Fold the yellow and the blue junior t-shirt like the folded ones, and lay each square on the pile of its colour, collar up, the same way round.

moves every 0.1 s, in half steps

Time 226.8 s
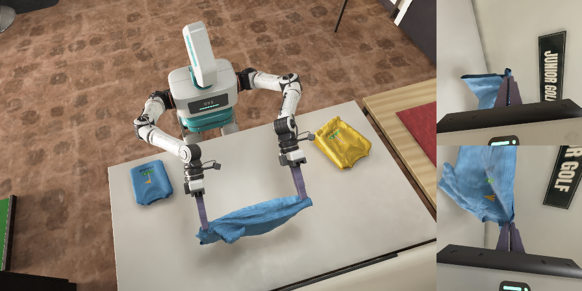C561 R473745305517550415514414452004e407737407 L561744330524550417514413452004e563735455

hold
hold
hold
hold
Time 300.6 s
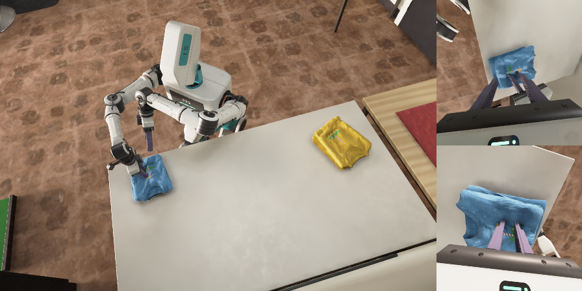C561 R384820392510599504463500593027e354762460 L396787414486590460534466412069e472732407

hold
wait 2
R500504500
hold
R500504500
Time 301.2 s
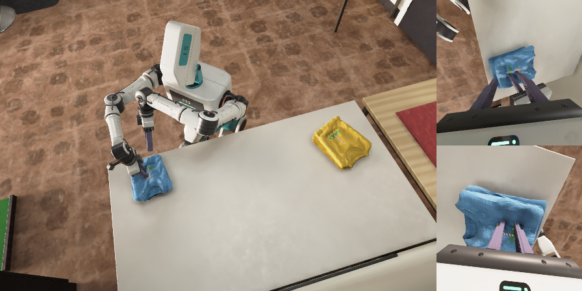C561 R384820392510599504463500593027e354762460 L396787414486590460534466412069e472732407

R500504500
hold
R500506500
hold
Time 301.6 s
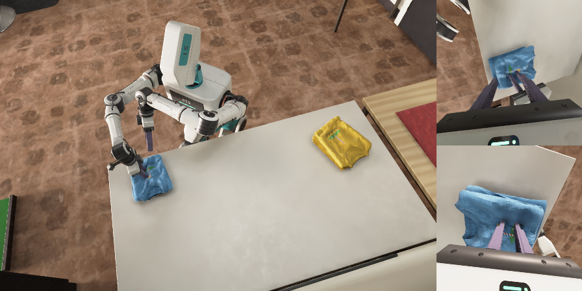C561 R384821392510599504463500593027e354762460 L396787414486590460534466412069e472732407

hold
hold
R500498500
R500490500
R500478500
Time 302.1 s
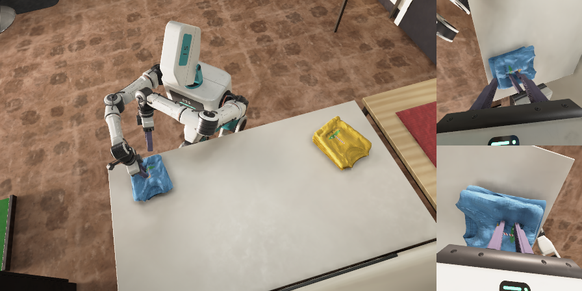C561 R384819392510599504463500593027e354762460 L396787414486590460534466412069e472732407

R498464500
R496454502
R494450502498498500509
R490448504492500500500
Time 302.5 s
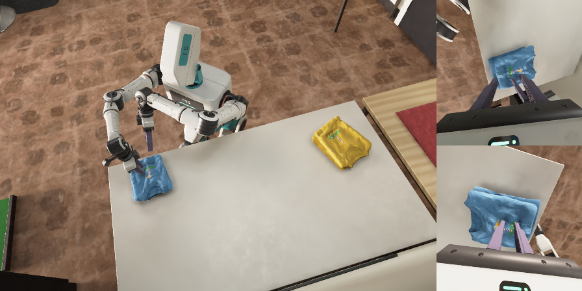C561 R383809392510600503463501593027e355757461 L396787414486590460534466412069e472732407

R486448506484502500520
R478450512478502500500
R470452518476502500512
R462450524474502498500
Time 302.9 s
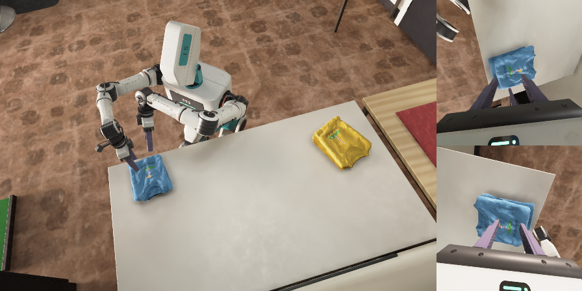C561 R378798396509599485464517592059e346753471 L396787414486590460534466412069e472732407

R458452526474502498508
R456456528478504500500
R460464526482502500503
R470476520486500498500
